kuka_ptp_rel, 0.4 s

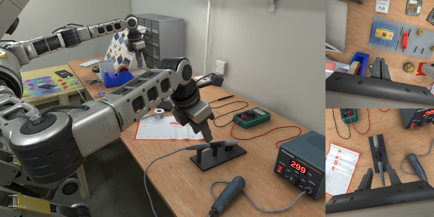R joints 102 74 -94 96 -95 74 23, 509 -411 107, 43 1 -90, 0 -100 0, 40. L joints 96 26 -82 47 84 -94 21, 624 251 114, 14 0 -99, -1 -100 0, 2. Torso joints 230. Base. Camera 159 -834 460, 43 78 -46, 87 -49 -2

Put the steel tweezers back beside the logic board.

R: PTP_REL {A1 2.11, A2 0.42, A3 0.40, A4 0.54, A5 0.84, A6 2.35, A7 -0.10}
L: PTP_REL {A1 0.36, A2 -0.15, A3 0.10, A4 -0.26, A5 0.04, A6 -0.39, A7 -0.11}
L: GRIP(5.2)
SET_torso({t1 1.8})
